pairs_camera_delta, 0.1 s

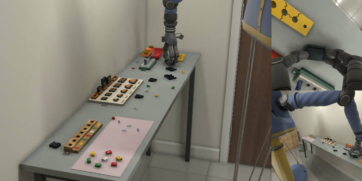R 197 -169 2482, 0 94 35, 30 33 -89, 48, tips 0 -36 163, 15 36 164, -15 34 165. Base. Camera 722, 1 -94 -35

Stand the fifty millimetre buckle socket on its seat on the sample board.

position x=+0 y=-7 z=-1 grip=-15 thumb thumb_x=+0 thumb_y=+5 thumb_z=-2 index index_x=+0 index_y=-4 index_z=-1 middle middle_x=+0 middle_y=-2 middle_z=-2 | base forward=+0 left=+0 turn_left=+0.0
